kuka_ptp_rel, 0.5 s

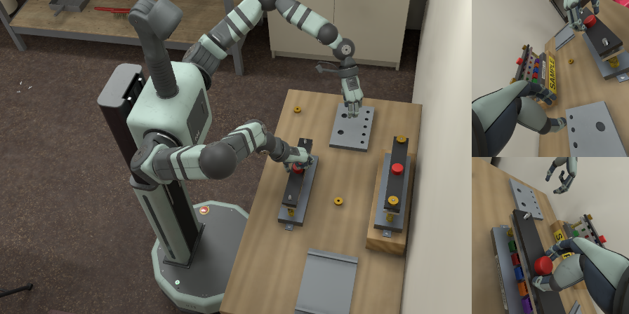R joints 127 18 58 125 44 17 -17, 435 -8 134, 0 0 -100, 86 51 0, 44, tips 13 11 105, 20 68 105, 5 67 105, -8 34 55. L joints 131 41 31 89 18 -35 -86, 558 233 164, 0 0 -100, -50 86 0, 36, tips 12 -15 104, 21 -64 106, 6 -64 106, -8 -34 55. Torso joints 747. Base. Camera 685 -955 1461, -27 56 -78, 95 28 -13

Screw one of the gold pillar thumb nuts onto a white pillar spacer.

R: PTP_REL {A1 1.22, A2 6.17, A3 -0.21, A4 -5.99, A5 -6.89, A6 -11.28, A7 -20.26}
R: GRIP(44.2)
L: PTP_REL {A1 -0.14, A2 -0.09, A3 0.03, A4 -0.21, A5 -0.04, A6 -0.10, A7 0.01}
